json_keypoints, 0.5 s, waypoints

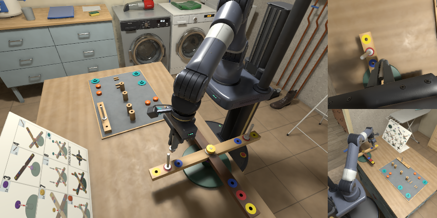R 542 380 156, 14 -1 -99, 10 -99 2, 8. Base. Camera 704 704 636, -27 -69 -67, -94 35 2
{"arm": {"points": [525.2, 380.7, 274.5, 541.1, 393.7, 155.4, 543.9, 365.8, 156.1]}, "base": [0.0, 0.0, 0.000]}

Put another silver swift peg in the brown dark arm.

{"arm": {"points": [414.2, 536.2, 280.0, 430.9, 543.7, 161.0, 432.2, 523.7, 161.6]}, "base": [0.0, -0.1, 0.000]}
